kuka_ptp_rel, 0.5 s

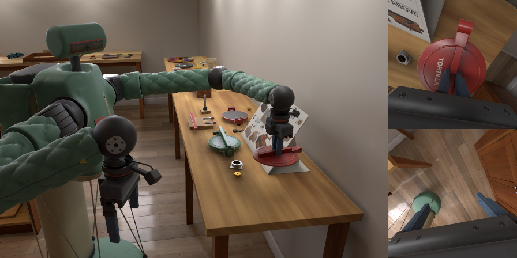R joints -59 83 81 120 98 -111 25, 495 -628 245, 0 0 -100, 0 -100 0, 110. L joints 95 16 -87 78 93 -94 -88, 875 -78 173, 1 0 -100, 49 -87 0, 14. Torso joints 611. Base. Camera 760 -1178 717, -17 91 -39, 98 18 -1

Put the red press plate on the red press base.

R: PTP_REL {A1 -0.11, A2 0.01, A3 -0.14, A4 -0.12, A5 -0.10, A6 0.17, A7 -0.12}
L: PTP_REL {A1 1.33, A2 11.34, A3 1.17, A4 16.67, A5 2.21, A6 -1.40, A7 18.34}
L: GRIP(0.0)
SET_torso({t1 0.9})
